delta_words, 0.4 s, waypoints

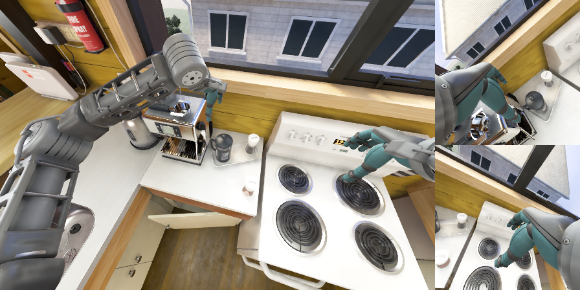R 318 304 171, -6 99 10, 47 -5 88, 86, tips 15 -3 125, 21 97 125, 4 99 125, -12 98 122. L -10 338 394, 0 100 0, -39 0 -92, 57, tips 15 3 125, 15 -95 126, 6 -44 74, -10 -40 66. Base. Camera 714, 0 82 58, 100 0 0

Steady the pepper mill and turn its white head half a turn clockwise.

R left 23 down 57 away 40 tipaway 8 cw 14 tipleft 6 close 3t500500500i500499500m500498500r500500500 L right 33 down 33 away 11 cw 8 close 2t500497500i500504500m500500499r500500500 B500500500
